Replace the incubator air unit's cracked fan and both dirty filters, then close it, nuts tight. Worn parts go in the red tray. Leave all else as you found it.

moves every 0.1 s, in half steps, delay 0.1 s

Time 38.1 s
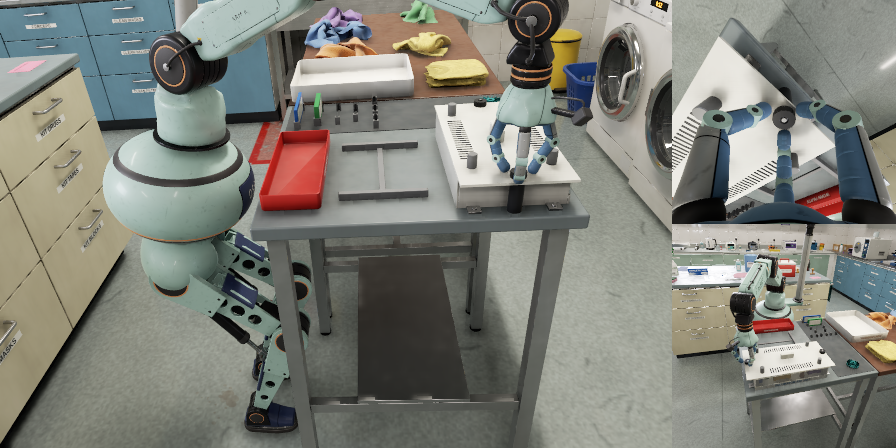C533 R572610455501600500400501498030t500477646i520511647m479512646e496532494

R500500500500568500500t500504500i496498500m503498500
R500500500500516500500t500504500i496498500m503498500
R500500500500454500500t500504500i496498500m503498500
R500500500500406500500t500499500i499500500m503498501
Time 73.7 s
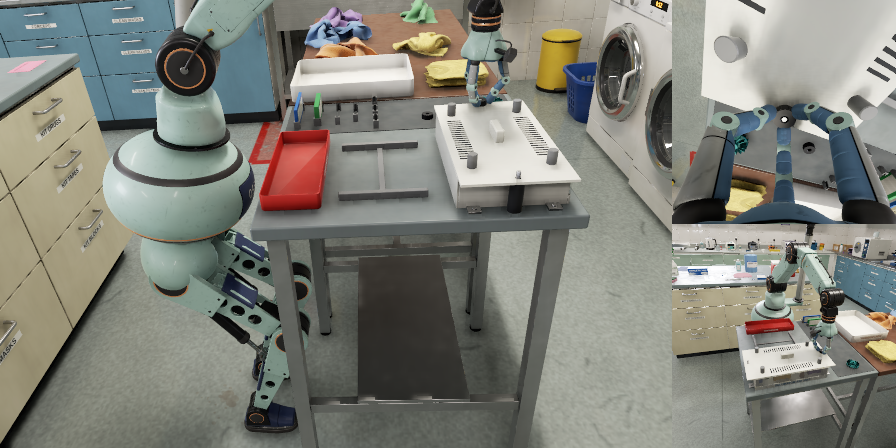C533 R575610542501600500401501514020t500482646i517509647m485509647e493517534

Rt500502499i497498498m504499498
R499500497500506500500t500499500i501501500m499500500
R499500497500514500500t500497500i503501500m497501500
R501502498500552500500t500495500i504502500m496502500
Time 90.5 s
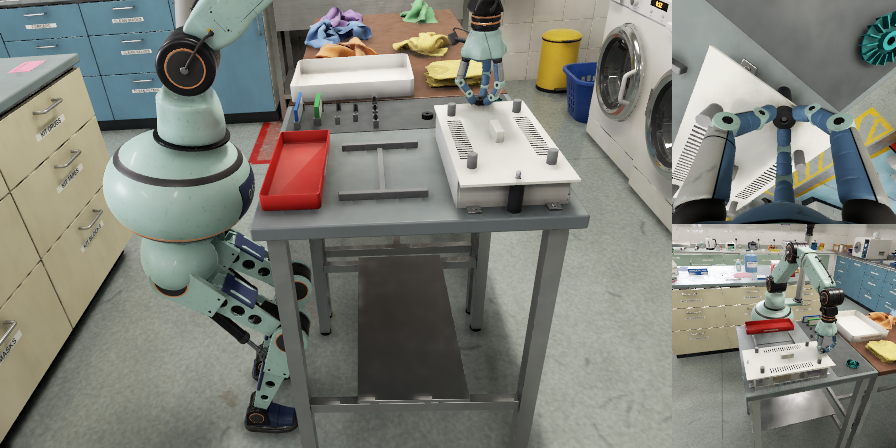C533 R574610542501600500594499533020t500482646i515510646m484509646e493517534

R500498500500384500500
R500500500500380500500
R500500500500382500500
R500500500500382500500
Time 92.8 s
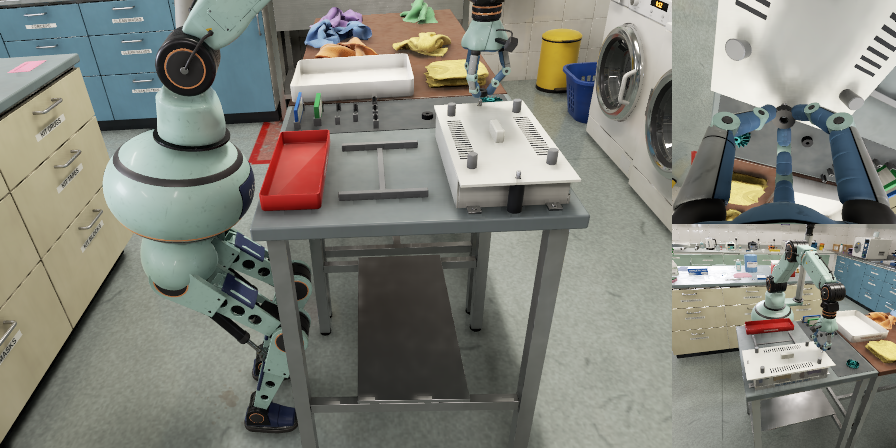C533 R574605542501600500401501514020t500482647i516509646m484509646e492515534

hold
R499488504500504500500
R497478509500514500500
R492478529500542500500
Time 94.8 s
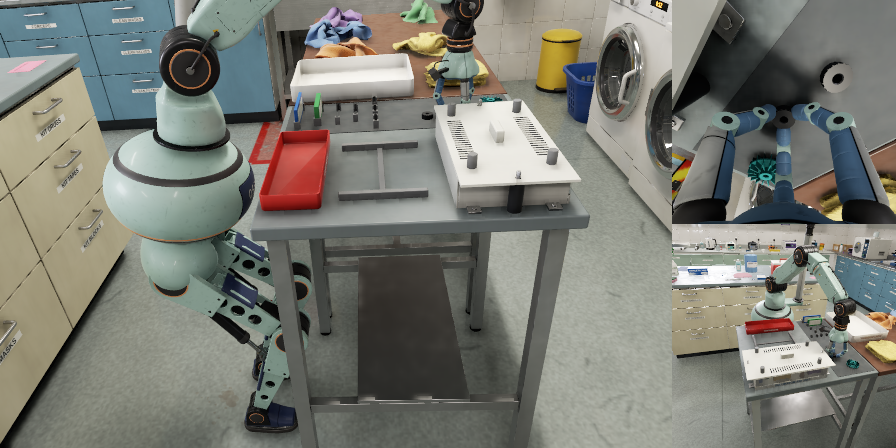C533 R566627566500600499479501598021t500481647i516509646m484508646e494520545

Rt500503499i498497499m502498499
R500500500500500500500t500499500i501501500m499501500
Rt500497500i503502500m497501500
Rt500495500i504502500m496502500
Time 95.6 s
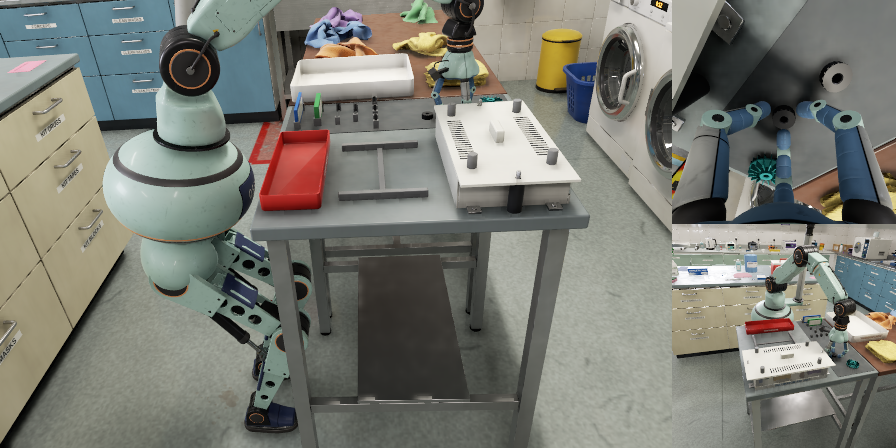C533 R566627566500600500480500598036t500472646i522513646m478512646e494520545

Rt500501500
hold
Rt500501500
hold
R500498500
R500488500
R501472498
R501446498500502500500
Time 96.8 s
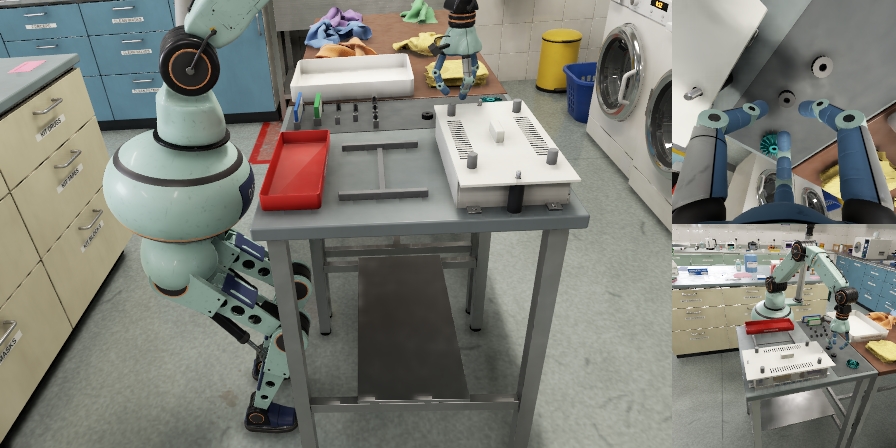C533 R567606562501600500492500600045t500469646i526515646m473515646e488512542

R510458419500562500500
R513478399500578500500
R513492384500588500500
R514500380500592500500
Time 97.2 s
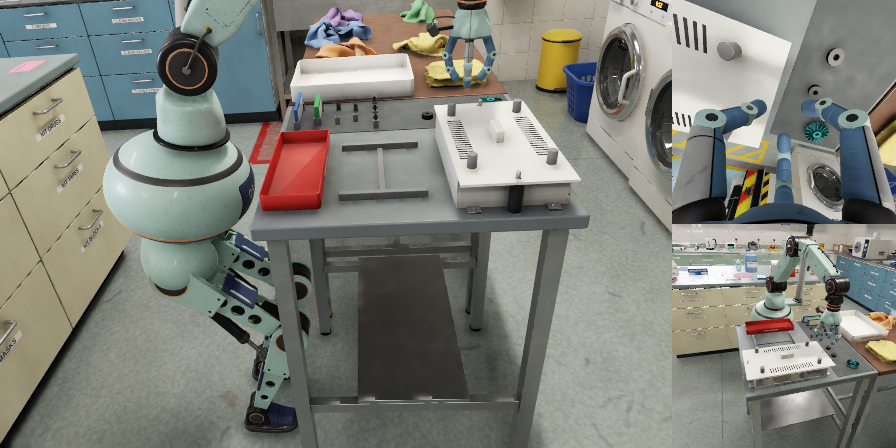C533 R570600540501600500547499588046t500469646i527516647m473516646e487510533

R514502382500590500500
R514500382498590499500
R513498384498588499500
R511500396500582500500
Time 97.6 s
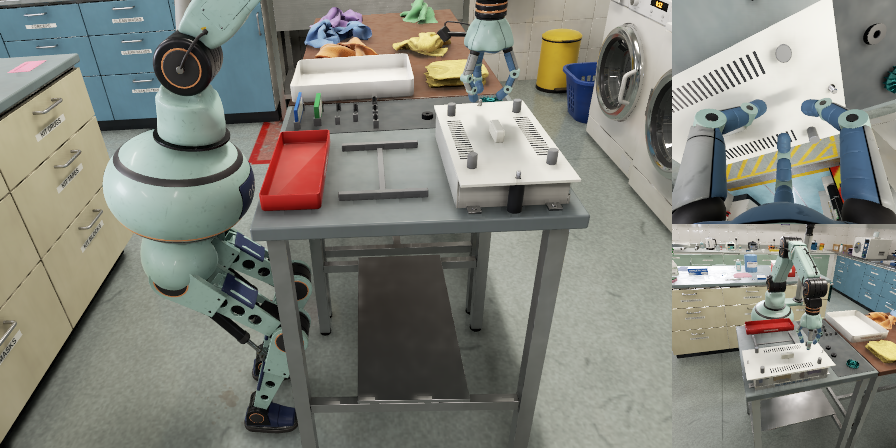C533 R573600517501600500589499545046t500469646i527516646m473516646e490513523

R511500411500570500500
R508500433498552499500
R504500461498530499500
R501500484
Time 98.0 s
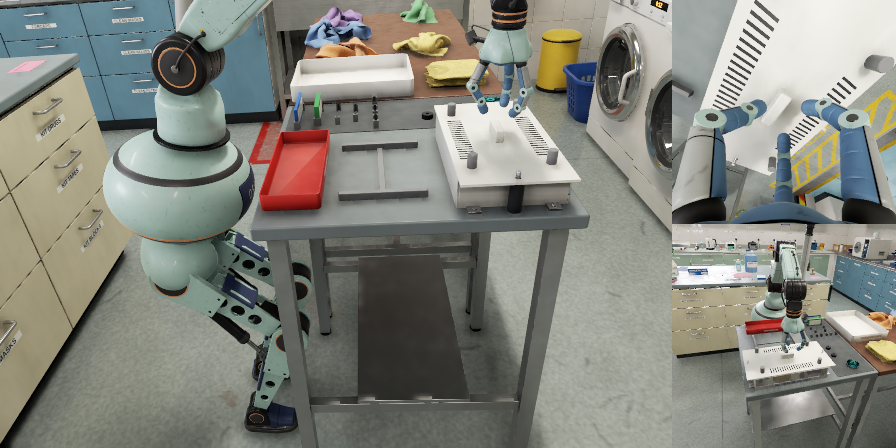C533 R575600499501600500600499498046t500469646i527516646m473516646e492516516

R499500496500502500500
R500500500
hold
hold
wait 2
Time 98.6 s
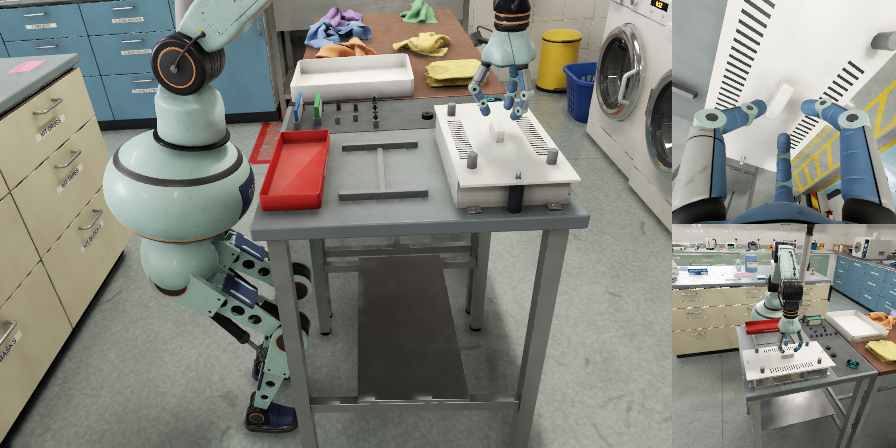C533 R575600498501600500600499497046t500469646i527516646m473516646e492516516

R501508503
R503516503
R504524501
R503526499
R500528500
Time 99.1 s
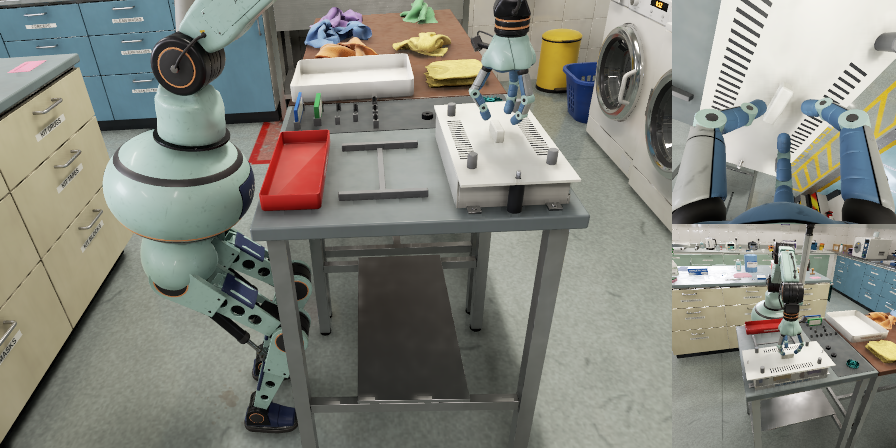C533 R576604499501600500600499497046t500469646i527516646m473516646e493518516

R500528500t500504500i496498500m503498500
R500524500
R500518500t500504500i496497500m503498500
Rt500504500i496497500m503498500
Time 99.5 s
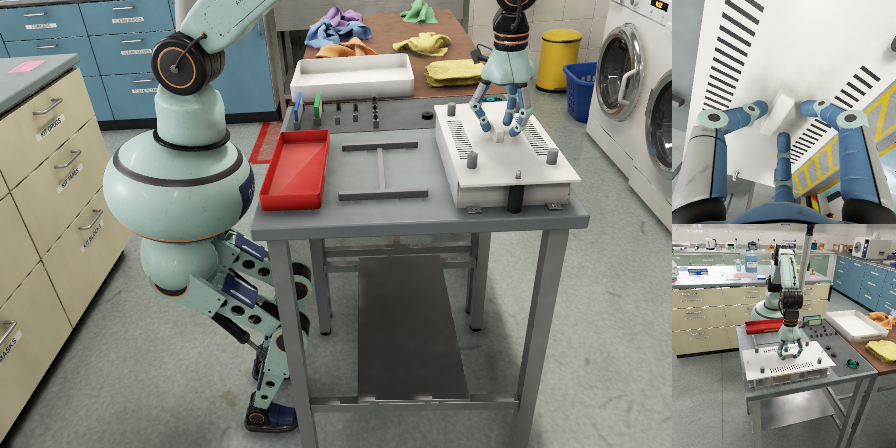C533 R576609499501600500600499497040t500472646i524514647m475514646e495520516

Rt500504500i496497500m503498500
Rt500499500i496498500m503498500
R500500500t500499500i496498500m503498500
Ri496498500m503498501
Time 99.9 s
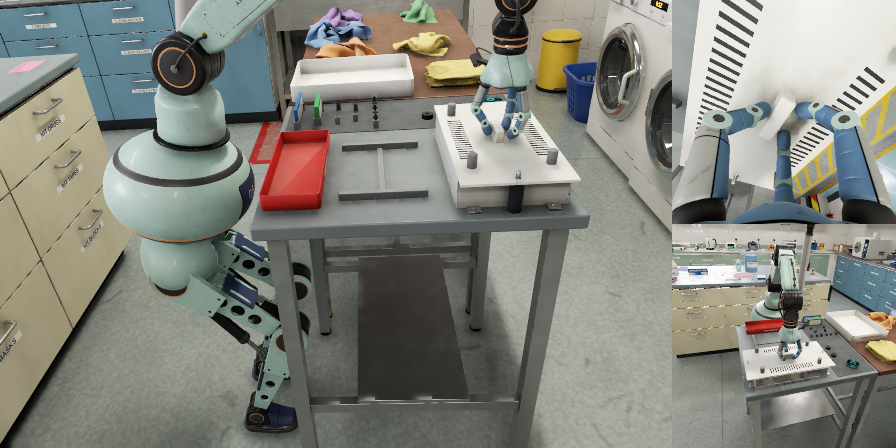C533 R576610499501600500600499497033t500474647i519511647m478512646e495520516

Ri496498500m503498500
Ri496498500m504498500
Ri496498500m505498500
Ri496497500m504498500
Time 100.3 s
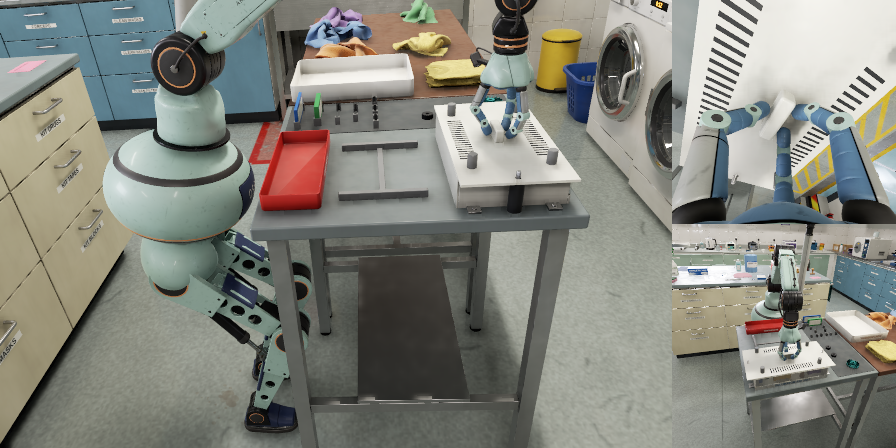C533 R576610499501600500600499497027t500473647i515509647m483510646e495520516

Ri496497500m504498500
Ri495497500m504497500
Ri495498500m504498500
Ri495497500m504498500
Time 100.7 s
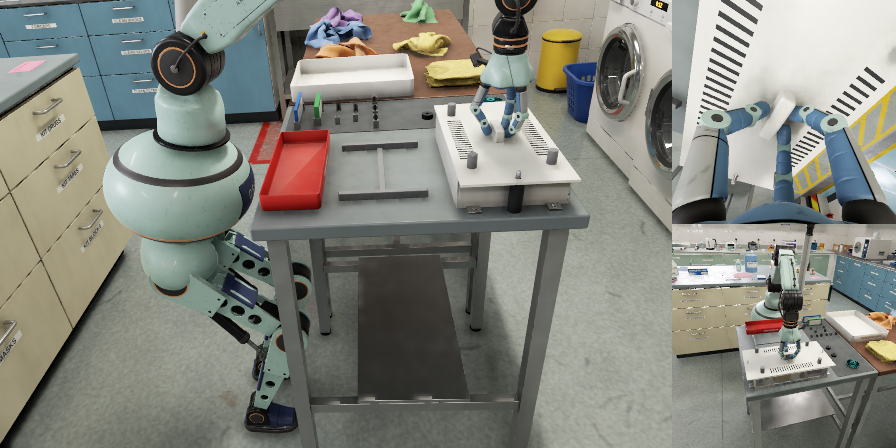C533 R576610499501600500600499497020t500473647i511506647m487508647e495520516

Ri500500499m505498500
Ri501500499m504497500
Rm505497500
Rm505497500
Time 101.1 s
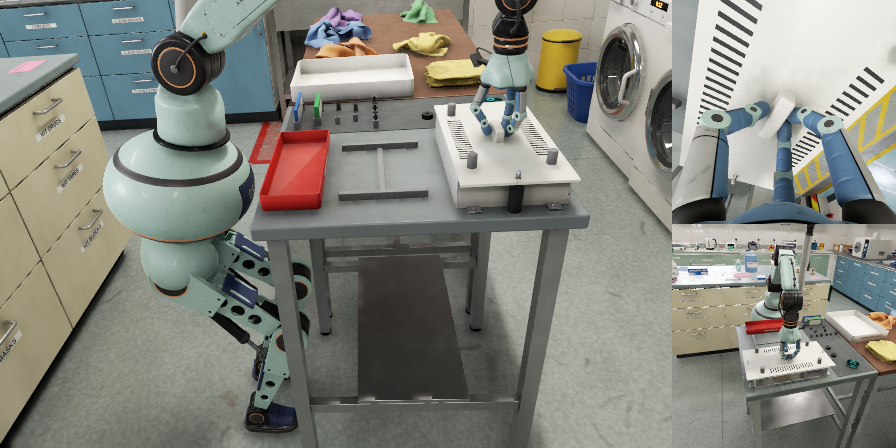C533 R576610499501600500600499497017t500473647i510506647m491506647e495520516

Rm505496499
Rt500509497i489493494m511493492
Rt500519492i479487485m521487483
Rt500525488i473484478m527483475
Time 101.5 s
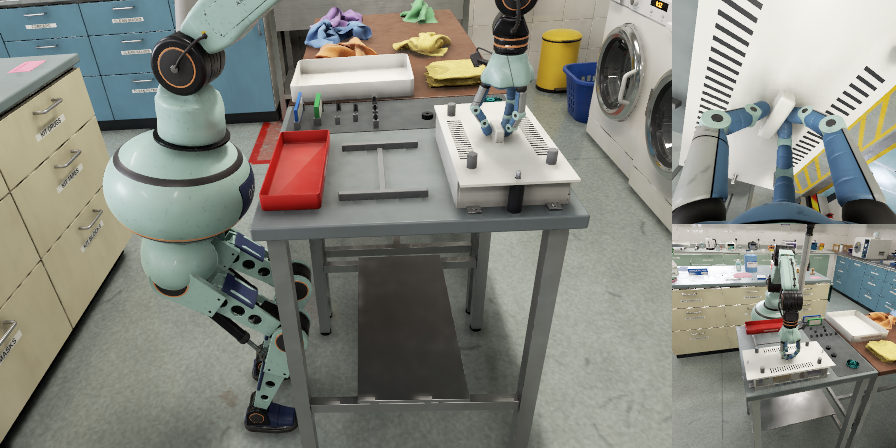C533 R576610499501600500600499497010t500475646i507504645m495504646e495520516

Ri475485479m525484477
Rm525484478
hold
hold
R500496500
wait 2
R500488500
R500480500
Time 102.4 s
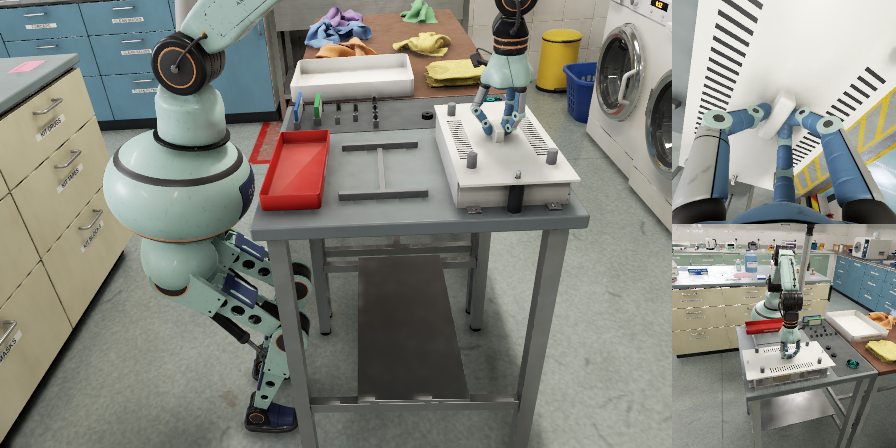C533 R576609499501600500600499497009t500476646i506504645m496504646e494520516

R500470500
R500462500
R500466500
R500476500
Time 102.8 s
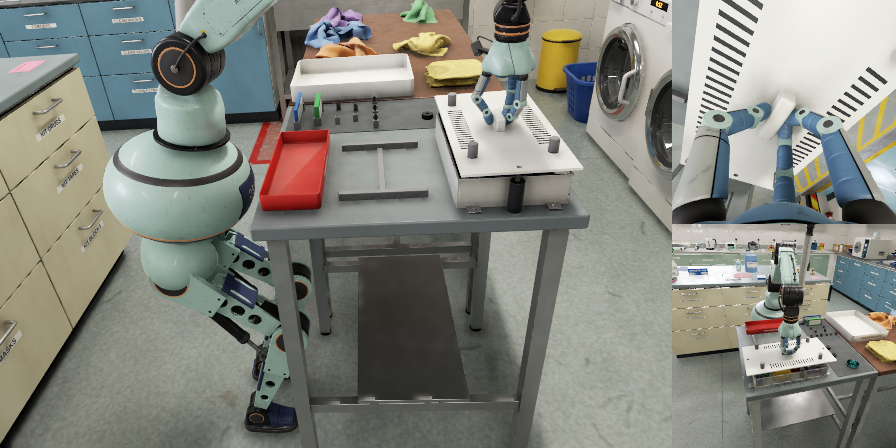C533 R576603499501600500600499497009t500476646i506504645m496504646e493518516

hold
R498494499
hold
hold
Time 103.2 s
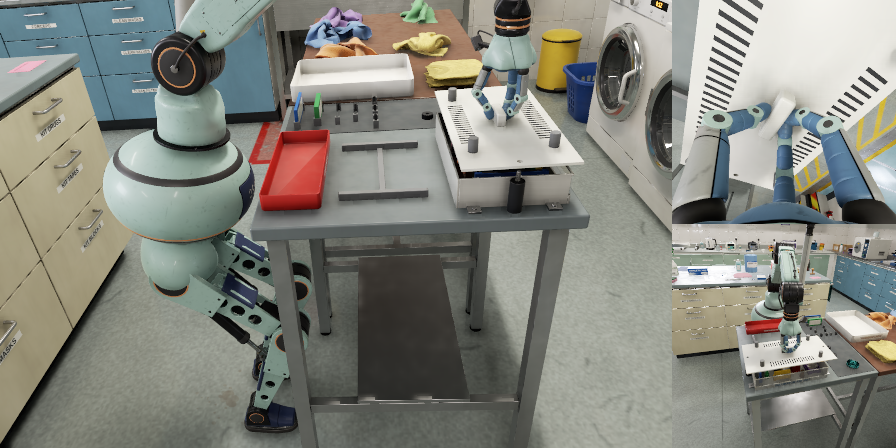C533 R576602499501600500600499497009t500476646i506504645m496504646e493517516

hold
hold
hold
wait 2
R499498502
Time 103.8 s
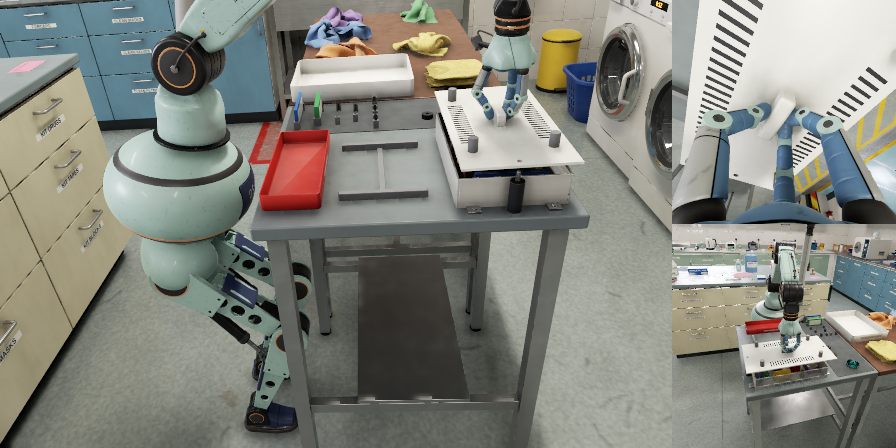C533 R576602499501600500600499497009t500476646i506504645m496504646e493517516

hold
hold
hold
R485498499
R468496502
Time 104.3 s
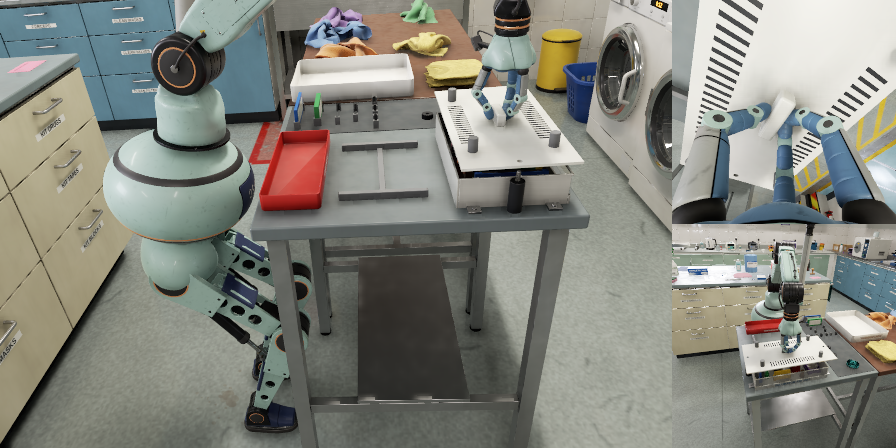C533 R575602499501600500600499497009t500476646i506504645m496504646e492516516

R440494503
R414494505499500502500
R393494505
R380496506499500504500
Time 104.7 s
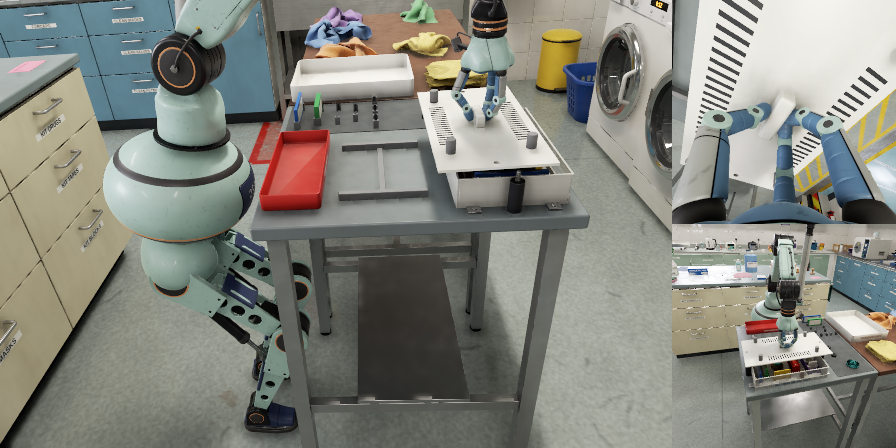C533 R560602499501600500600499497009t500476646i506504645m496504646e480503518

R375496507
R378494506
R389494505
R405498506501500504500
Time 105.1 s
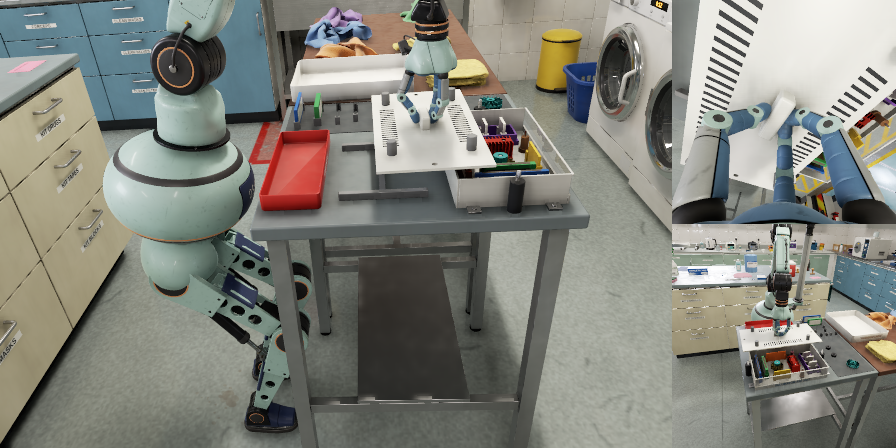C533 R534602500500600499600500497009t500476646i506504645m496504646e461491522

R435512504
R461528502
R483548501
R496564501
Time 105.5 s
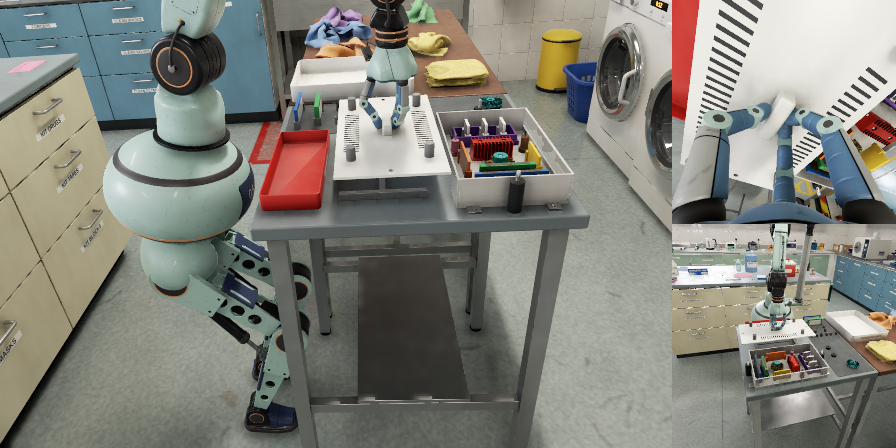C533 R520608501499600499600501497009t500476646i506504645m496504646e458490522

R500562500
R500548500
R500532500
R500520500
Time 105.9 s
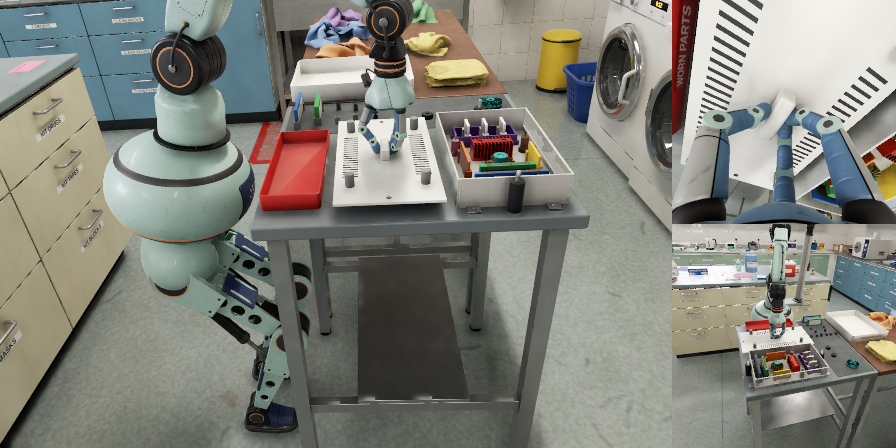C533 R520620501498600499600502497009t500476646i506504645m496504646e466494520

R500508500
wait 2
R500500500t500512495i487492491m514491490
Rt500500501i499500500m501500500
Rt500498500i502501500m498501500
R500500500t500496500i503502500m497502500
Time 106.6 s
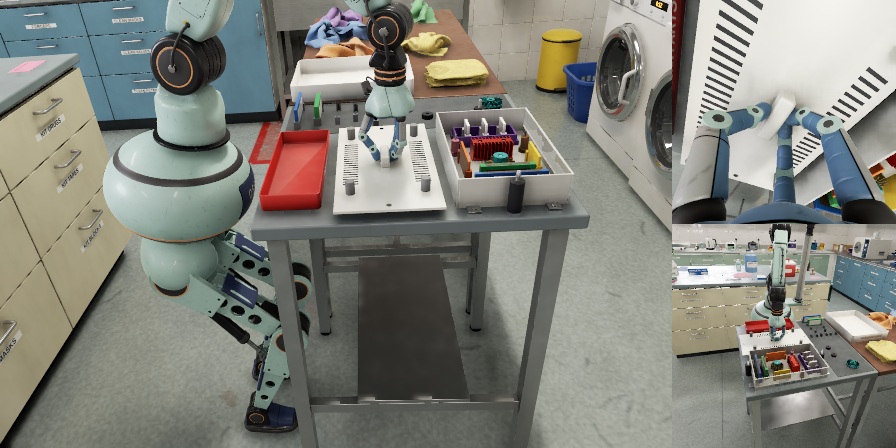C533 R521621501498600499600502497012t500474647i507505645m494505646e467494520

Rt500490499i514508500m486507499
Rt500488500i515508501m482509500
Rt500494500i514507501
Rt500502500i508504501
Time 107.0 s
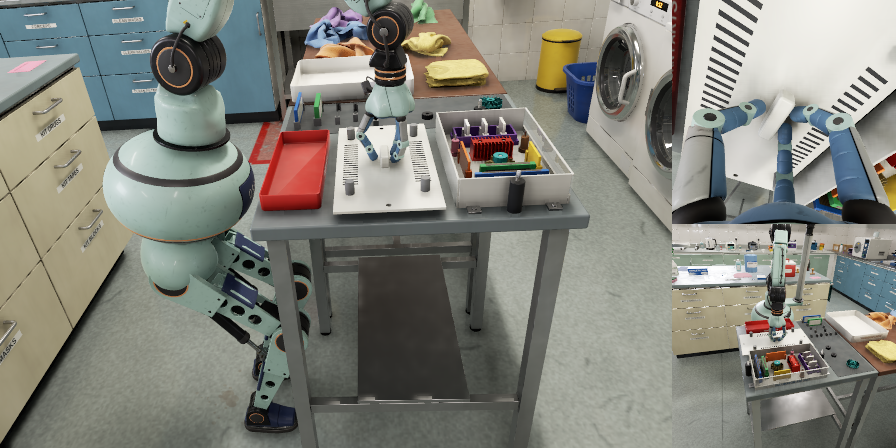C533 R521621501498600499600502497037t500464646i519512646m482511646e467494520

Rt500507501m496502501
Rt500507500
Rt500504500
Rm499500500
